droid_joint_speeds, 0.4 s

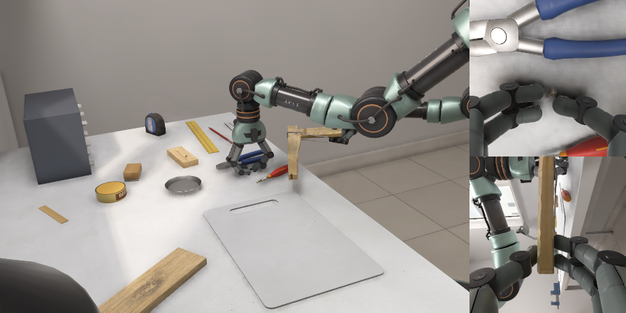R joints -5 -3 92 88 -78 88, 439 8 817, 21 98 1, -1 1 -100, 9, tips 0 -14 145, 12 12 146, -12 11 146. L joints 40 -2 63 -2 -103 46, 614 219 759, 0 0 -100, -71 -71 0, 8, tips 0 13 129, 12 -12 131, -12 -13 130. Torso joints 633. Camera 149 1296 1302, 39 -83 -39, -91 -41 -6

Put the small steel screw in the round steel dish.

[0.00, 0.00, 0.00, 0.00, 0.00, 0.00, 1.00, 0.000, 0.000, 0.000, 0.000, 0.000, 0.000, 0.000, 0.000, 0.000, 0.00, 0.00, 0.00, 0.00, 0.00, 0.00, 1.00, 0.000, -0.018, 0.000, 0.000, 0.019, 0.000, 0.000, 0.021, 0.000, 0.000]
